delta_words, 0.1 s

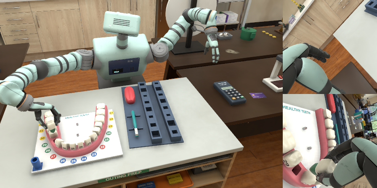R -353 599 632, 22 94 -27, 78 -1 62, 24, tips 13 20 104, 19 57 105, 3 57 105. L 361 512 1055, 0 100 0, -26 0 97, 81, tips 13 10 103, 18 -89 104, 3 -90 105. Base. Camera 733, 0 58 81, 100 0 0

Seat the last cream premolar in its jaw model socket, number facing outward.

R left 1 down 6 near 1 tipaway 0 close 15t502515496i499490497m500495499 L right 0 tipaway 0 B500500500
